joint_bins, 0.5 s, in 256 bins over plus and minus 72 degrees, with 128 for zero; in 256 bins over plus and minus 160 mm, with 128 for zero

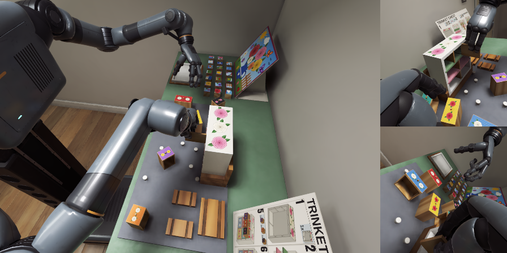R joints 46 41 -52 114 61 -60 -23, 536 26 217, 28 0 -96, 5 100 1, 0, tips 17 38 123, 24 55 124, 6 54 125, -14 43 56. L joints 10 52 5 106 91 -86 -13, 501 304 239, -27 -32 -91, -75 66 0, 96, tips 17 11 122, 28 -100 125, 6 -106 125, -13 -40 67. Torso joints 747. Base. Camera 547 -357 719, -1 64 -77, 100 4 2

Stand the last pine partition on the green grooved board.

131 126 129 120 134 129 121 0 128 128 128 128 128 128 128 128 128 128 128 128 128 128 128 128 128 128 128 255 128 128 128 128 128 128 128 128 128 128 128 128 128 128 128 128
